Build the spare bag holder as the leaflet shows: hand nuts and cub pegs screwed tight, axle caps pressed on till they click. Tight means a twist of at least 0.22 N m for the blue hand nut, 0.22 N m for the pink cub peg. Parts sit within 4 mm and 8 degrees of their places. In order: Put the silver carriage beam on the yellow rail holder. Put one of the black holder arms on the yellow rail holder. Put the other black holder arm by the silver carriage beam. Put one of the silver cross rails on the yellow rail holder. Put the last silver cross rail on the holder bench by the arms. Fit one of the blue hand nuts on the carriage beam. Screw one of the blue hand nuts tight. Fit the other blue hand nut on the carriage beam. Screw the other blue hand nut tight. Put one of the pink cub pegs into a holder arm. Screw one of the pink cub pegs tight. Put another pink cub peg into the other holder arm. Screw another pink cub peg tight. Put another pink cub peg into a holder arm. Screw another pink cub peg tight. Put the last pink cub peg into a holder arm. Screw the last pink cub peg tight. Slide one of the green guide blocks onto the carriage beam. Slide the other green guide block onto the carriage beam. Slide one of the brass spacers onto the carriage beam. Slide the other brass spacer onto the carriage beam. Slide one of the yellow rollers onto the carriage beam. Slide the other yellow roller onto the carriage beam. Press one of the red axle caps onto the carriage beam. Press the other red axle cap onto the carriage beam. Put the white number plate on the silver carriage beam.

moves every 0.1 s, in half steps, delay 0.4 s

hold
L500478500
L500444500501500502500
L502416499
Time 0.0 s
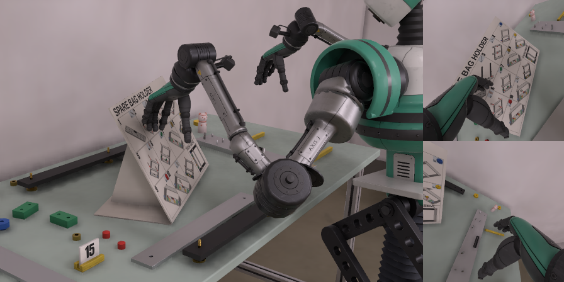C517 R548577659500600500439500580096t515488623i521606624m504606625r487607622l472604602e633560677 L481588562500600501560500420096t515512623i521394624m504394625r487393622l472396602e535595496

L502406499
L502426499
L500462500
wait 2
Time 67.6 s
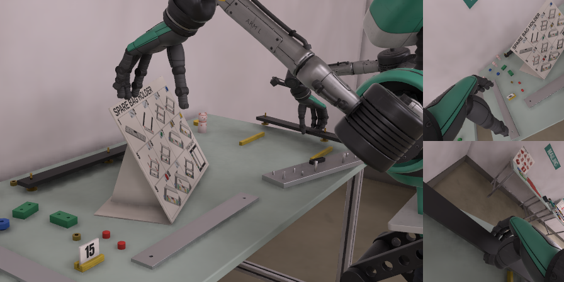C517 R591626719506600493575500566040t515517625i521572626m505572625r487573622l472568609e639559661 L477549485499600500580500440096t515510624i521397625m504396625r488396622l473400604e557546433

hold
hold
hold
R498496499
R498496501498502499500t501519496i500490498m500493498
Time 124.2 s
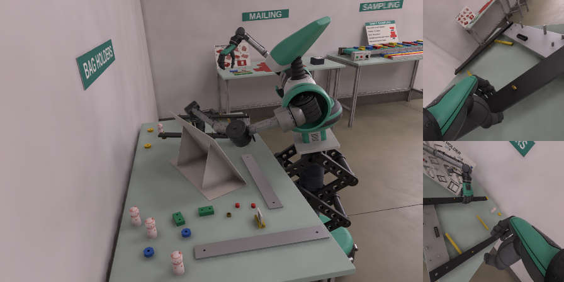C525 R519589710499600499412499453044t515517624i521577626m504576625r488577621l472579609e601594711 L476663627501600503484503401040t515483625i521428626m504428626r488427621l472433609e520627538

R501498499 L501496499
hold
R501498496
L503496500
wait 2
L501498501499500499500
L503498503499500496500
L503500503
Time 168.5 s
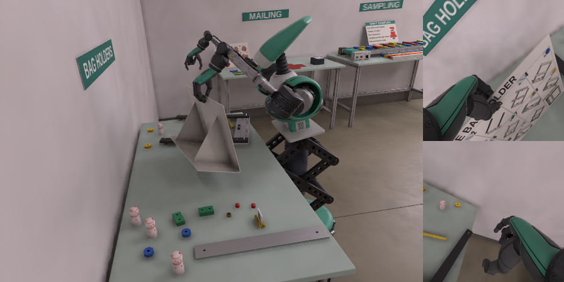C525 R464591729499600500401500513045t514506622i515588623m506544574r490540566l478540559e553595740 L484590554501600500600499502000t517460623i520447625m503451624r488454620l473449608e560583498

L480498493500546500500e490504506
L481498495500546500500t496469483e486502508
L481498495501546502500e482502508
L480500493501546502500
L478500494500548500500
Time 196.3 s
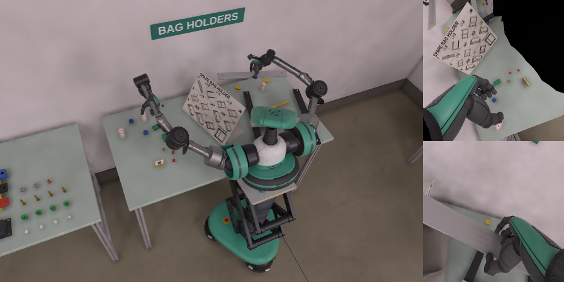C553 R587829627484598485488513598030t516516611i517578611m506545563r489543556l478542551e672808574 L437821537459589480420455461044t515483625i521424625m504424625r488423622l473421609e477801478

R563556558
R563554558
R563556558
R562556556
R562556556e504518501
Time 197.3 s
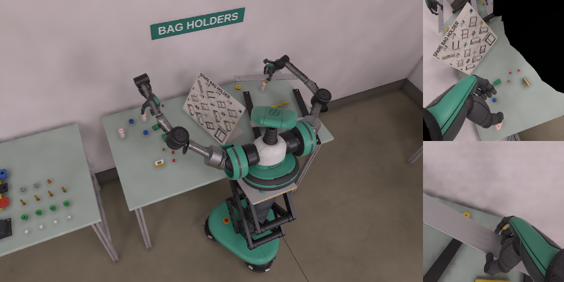C553 R617858657484598485487513598030t516516611i517578611m506545563r489543556l478542551e680821573 L437821537459589480420455461044t515483625i521424625m504424625r488423622l473421609e477801478

R541564539
R528556528
R514546513
R502532501
R499518498t500524491
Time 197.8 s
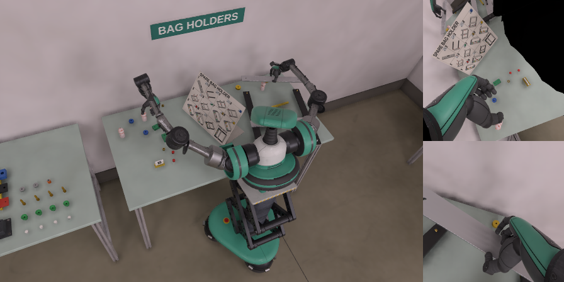C553 R633877672484598485487513598030t518516611i515578611m506545563r489543556l478542551e675829577 L437821537459589480420455461044t515483625i521424625m504424625r488423622l473421609e477801478

R499506498
R500500500
hold
hold
hold
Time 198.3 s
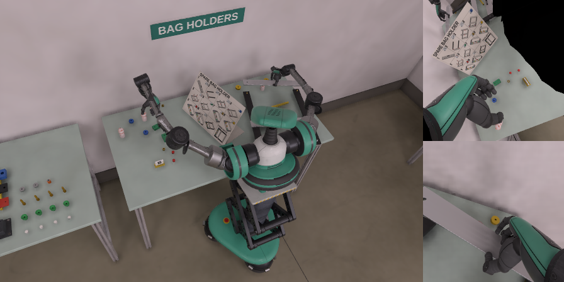C553 R635887675484598485488513598030t518516611i515578611m506545563r489543556l478542551e673833578 L437821537459589480420455461044t515483625i521424625m504424625r488423622l473421609e477801478

hold
hold
R501494498
hold
hold
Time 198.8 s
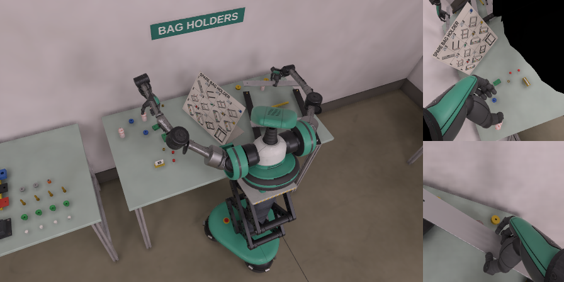C553 R635888675484598486488512598030t517516611i515578611m506545563r489543556l478542551e673833578 L437821537459589480420455461044t515483625i521424625m504424625r488423622l473421609e477801478

R499494498
hold
R499494498
R500496492
R502498483
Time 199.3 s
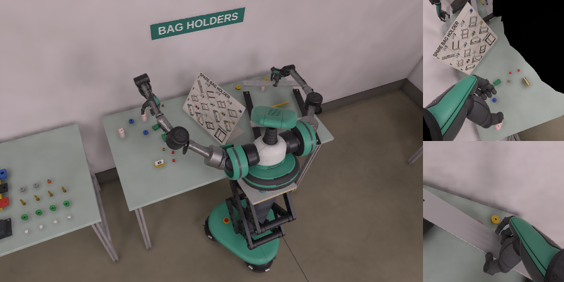C553 R636888675484598486488512598030t517516611i515578611m506545563r489543556l478542551e674833577 L437821537459589480420455461044t515483625i521424625m504424625r488423622l473421609e477801478

R503502472t500523491i504477492
R505506464e540492479
R502508462
R502508468
R502506477
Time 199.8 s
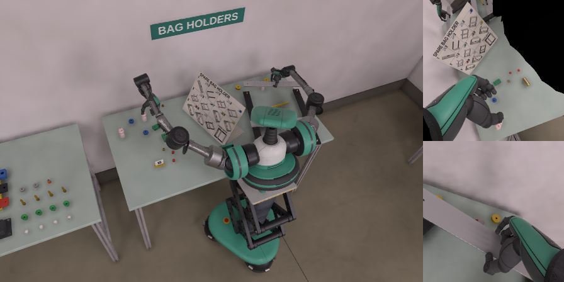C553 R636888673484598486488512598030t517516611i515578611m506545563r489543556l478542551e676833577 L437821537459589480420455461044t515483625i521424625m504424625r488423622l473421609e477801479

R502504485
R502502493
R499502498
R499504498
R499506498
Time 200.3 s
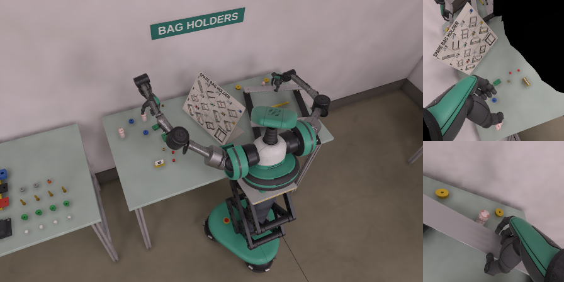C553 R636891666484598486488512598030t515516611i516578611m506545563r489543556l478542551e684832572 L437821537459589480420455461044t515483625i521424625m504424625r488423622l473421609e477801478

R499508498
R500510500
R500510500
R500512500
R499510498
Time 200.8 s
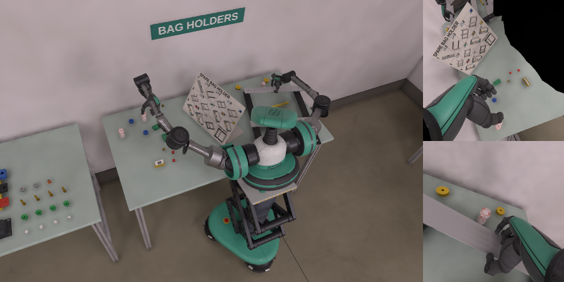C553 R636894665484598486488513598030t515516611i516578611m506545563r489543556l478542551e685833572 L437821537459589480420455461044t515483625i521424625m504424625r488423622l473421609e477801478

R499510498
R501504498
hold
hold
hold
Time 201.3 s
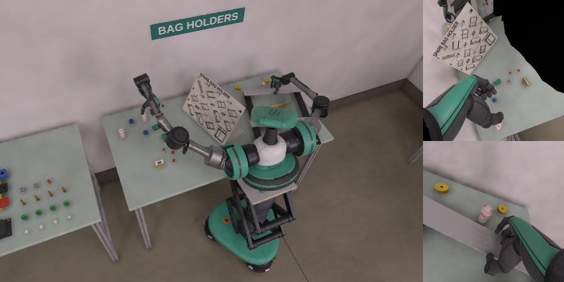C553 R636897665484598486488512598030t515516611i516578611m506545563r489543556l478542551e684835572 L437821537459589480420455461044t515483625i521424625m504424625r488423622l473421609e477801478

R500494500
hold
R501494502500502500500
R501496504
R502496506500504500500t503524491
R501496504
R501498502
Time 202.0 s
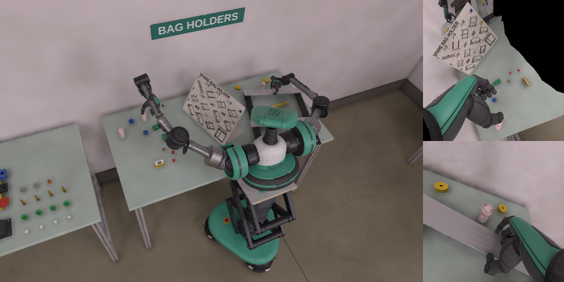C553 R636898665484598486488513598030t515516611i516578611m506545563r489543556l478542551e684835572 L437821537459589480420455461044t515483625i521424625m504424625r488423622l473421609e477801478

R501502502502502499500
R501506502
R500506500
R500502500
hold
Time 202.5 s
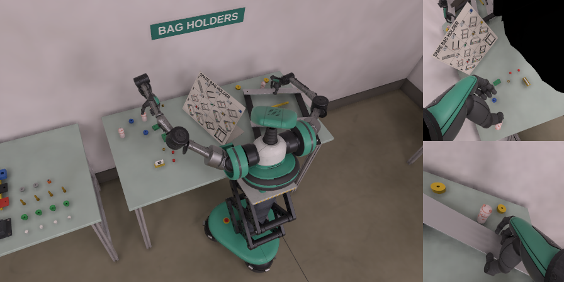C553 R636899666484598486490513599030t515516611i516578611m506545563r489543556l478542551e683835573 L437821537459589480420455461044t515483625i521424625m504424625r488423622l473421609e477801478

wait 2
R502496501
R503498503
R499500498
R497500495t503525491i502479493
R498500499
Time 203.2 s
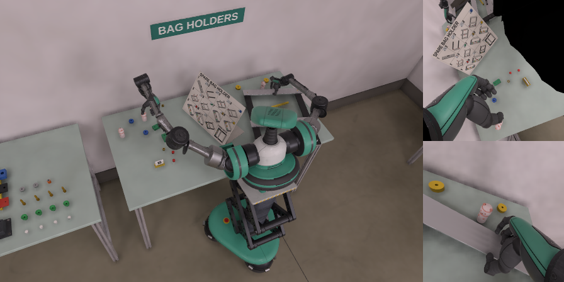C553 R636901667484598487490512599030t515516611i516578611m506545563r489543556l478542551e682836573 L437821537459589480420455461044t515483625i521424625m504424625r488423622l473421609e477801478

R499496502
R502496499
R505498497
hold
R502500499
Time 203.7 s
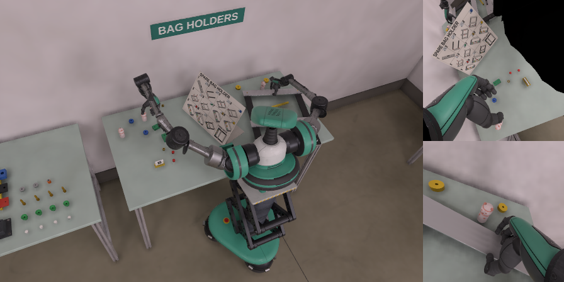C553 R636901667484598487490512599031t515515611i515577611m506545563r489543556l478542551e682836573 L437821537459589480420455461044t515483625i521424625m504424625r488423622l473421609e477801478

R500500500
hold
hold
R499502498502500493500t503519494i503483495
R499500498509500487500t501507499i501494499
R497498497512500484500t500500501i500500501
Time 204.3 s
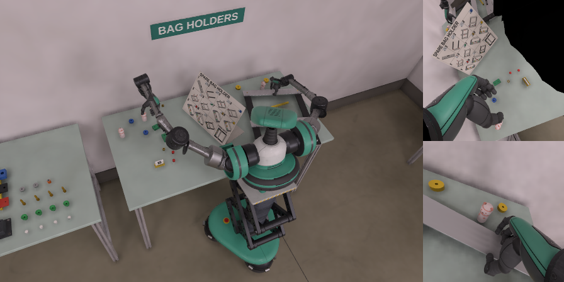C553 R636902667484598487490512599031t515515611i515578611m506545563r489543556l478542551e682836573 L437821537459589480420455461044t515483625i521424625m504424625r488423622l473421609e477801478

R497496497513498486500t499499502i499501503
R497484497513498486500t499498504i499502504e507484496
R497468495511500487500t499498505i500501505
R493444496508500492500t500496508i500505509m500500502r500499501l500499501
R488428495505498495500t501495506i500506506m500499506r500499502l500500503
